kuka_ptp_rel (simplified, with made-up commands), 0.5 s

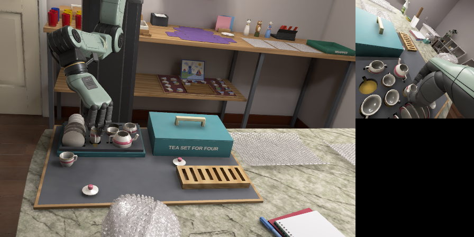R joints 29 10 96 32 -87 -59, 563 -132 80, 0 0 -100, 83 55 0, 11, tips 21 34 148, 22 74 150, 8 54 76, -13 52 68. Torso joints 694. Base. Camera 1435 -238 557, -84 34 -43, 31 94 14

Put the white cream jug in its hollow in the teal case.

PTP_REL {A1 0.03, A2 -0.29, A3 -2.40, A4 0.12, A5 2.25, A6 -1.45}
GRIP(0.0)
